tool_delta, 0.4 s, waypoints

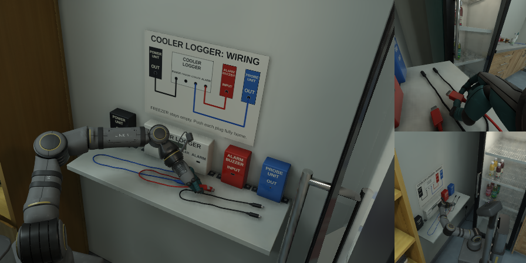R 66 712 857, 63 76 12, 18 0 -98, 6, tips 15 26 90, 15 51 92, 5 38 53. Base. Camera 746, 4 51 86, 100 -7 0

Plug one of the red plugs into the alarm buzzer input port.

R545501510537501456494t501511495i502488494m500500500 B500500500
